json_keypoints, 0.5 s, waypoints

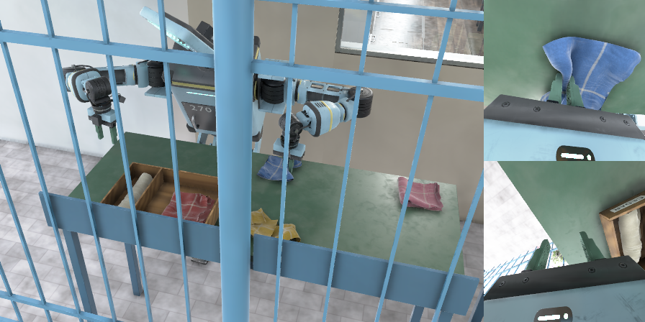R 454 -301 140, 1 1 -100, 25 97 1, 58. L 297 361 14, -6 -1 -100, -14 -99 2, 10. Base. Camera 1873 616 1170, -79 -22 -58, -27 96 0
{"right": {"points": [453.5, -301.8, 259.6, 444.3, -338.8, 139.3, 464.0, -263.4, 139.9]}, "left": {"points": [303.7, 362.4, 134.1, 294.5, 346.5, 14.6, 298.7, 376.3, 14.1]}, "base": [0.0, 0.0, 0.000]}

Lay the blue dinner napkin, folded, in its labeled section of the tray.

{"right": {"points": [453.8, -302.0, 259.4, 444.5, -339.0, 139.2, 464.2, -263.6, 139.7]}, "left": {"points": [303.3, 360.2, 131.2, 293.3, 346.8, 11.7, 297.0, 371.5, 11.2]}, "base": [-0.1, -0.2, 0.000]}
